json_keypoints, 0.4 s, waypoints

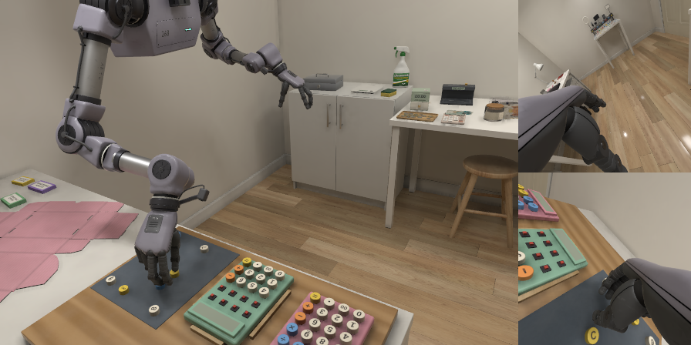R 329 -518 64, 1 0 -100, 18 -98 0, 28, tips 15 25 124, 22 68 125, 5 68 125, -11 40 66, -27 38 60. L 325 366 202, 0 0 -100, -100 0 0, 96, tips 15 12 123, 26 -105 124, 5 -106 125, -16 -106 122, -40 -102 103. Base. Camera 800 -1012 588, -39 82 -42, 91 40 -8
{"right": {"points": [328.3, -518.7, 184.1, 324.8, -494.9, 64.2, 333.2, -542.0, 64.1], "thumb": [15.0, 25.1, 124.5], "index": [22.3, 67.9, 125.4], "middle": [5.0, 67.9, 125.1], "ring": [-11.3, 40.2, 65.7], "little": [-27.1, 37.8, 59.6]}, "left": {"points": [325.4, 365.8, 322.0, 267.3, 365.7, 202.0, 383.3, 365.7, 201.9], "thumb": [15.0, 12.0, 123.1], "index": [25.9, -105.4, 124.4], "middle": [5.0, -106.2, 125.3], "ring": [-16.1, -106.3, 121.7], "little": [-39.7, -102.0, 103.2]}, "base": [0.0, 0.0, 0.000]}

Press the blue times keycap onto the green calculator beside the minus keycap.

{"right": {"points": [297.2, -522.8, 163.2, 294.4, -499.0, 43.2, 300.1, -546.5, 43.2], "thumb": [15.2, 25.1, 124.5], "index": [21.9, 68.1, 125.3], "middle": [5.0, 68.0, 125.1], "ring": [-11.5, 40.2, 65.8], "little": [-27.4, 37.7, 59.1]}, "left": {"points": [325.3, 365.6, 322.6, 267.4, 365.6, 202.6, 383.4, 365.6, 202.7]}, "base": [0.2, -0.2, 0.000]}
